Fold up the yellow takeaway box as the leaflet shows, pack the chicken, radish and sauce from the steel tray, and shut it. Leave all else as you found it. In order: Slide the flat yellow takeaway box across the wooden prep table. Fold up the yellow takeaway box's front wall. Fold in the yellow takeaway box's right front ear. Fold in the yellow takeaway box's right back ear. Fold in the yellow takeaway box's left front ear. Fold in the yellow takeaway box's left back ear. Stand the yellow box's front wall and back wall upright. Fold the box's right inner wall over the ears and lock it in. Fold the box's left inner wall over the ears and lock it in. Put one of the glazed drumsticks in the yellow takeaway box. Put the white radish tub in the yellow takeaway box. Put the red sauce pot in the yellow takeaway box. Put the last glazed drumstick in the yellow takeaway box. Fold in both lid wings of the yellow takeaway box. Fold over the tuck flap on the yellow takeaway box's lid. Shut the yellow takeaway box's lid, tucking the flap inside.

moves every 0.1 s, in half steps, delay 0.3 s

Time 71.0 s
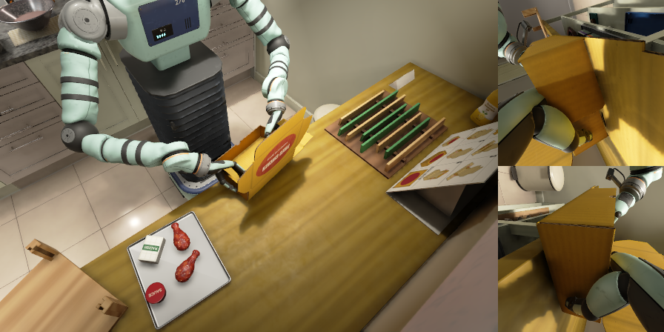C555 R488664351550571450576493565014t513529604i518557605m504555605e379630374 L525664387558549435575501566000t509468603i518458605m505458605e526644503

Rt503525489i499485495m500489496
R498496500t504528486i499483494m501488495
hold
Rt504527487
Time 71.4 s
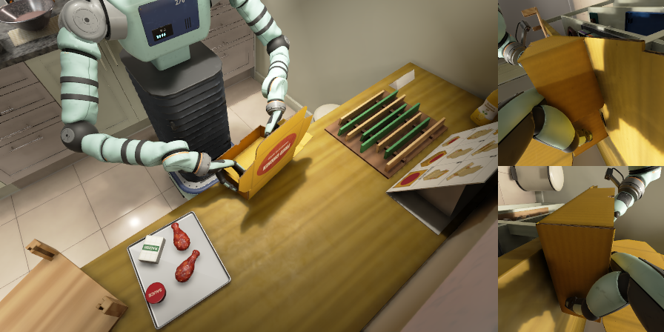C555 R488663351550571450576493565014t513528604i518556605m503555606e379630374 L525664387558549435575501566000t509468603i518458605m505458605e526644503

Rm500488495
hold
hold
hold
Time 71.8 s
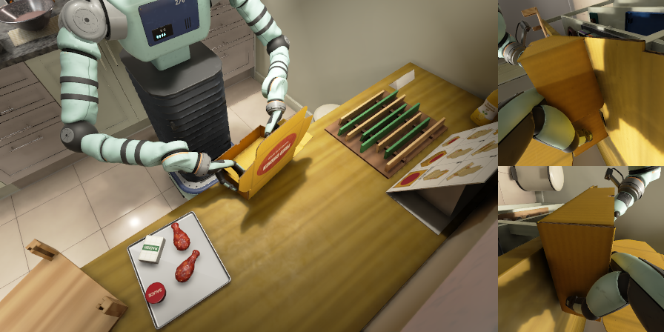C555 R488663350550571450576493565012t514530603i518555605m504555605e379630374 L525664387558549435575501566000t509468603i518458605m505458605e526644503

hold
hold
Ri500489496
hold
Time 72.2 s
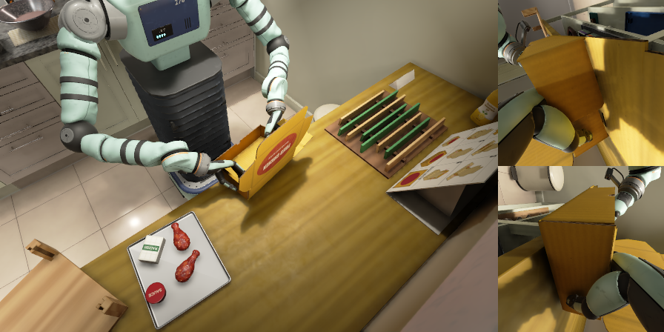C555 R487663350550571449576493565008t514532603i517552604m504553604e379630374 L525664387558549435575501566000t509468603i518458605m505458605e526644503

R502496504
hold
R502498502502500498500 L498502500500498498500
R504498500504498496500 L498502500500492498500
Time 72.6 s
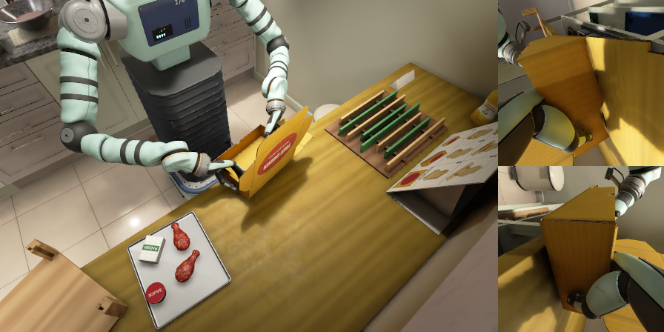C555 R487663350550571449576493565006t514533603i518551604m504552604e379630374 L525664387558549435575501567000t509468603i518458605m505458605e526644503

R504500500506498494500 L496502500502490500500
R502500500508498494500 L496502498500490498500
R502500500508498494500 L496502498500488498500
R504498498506498494500 L496502500500488498500t505477489m499509495
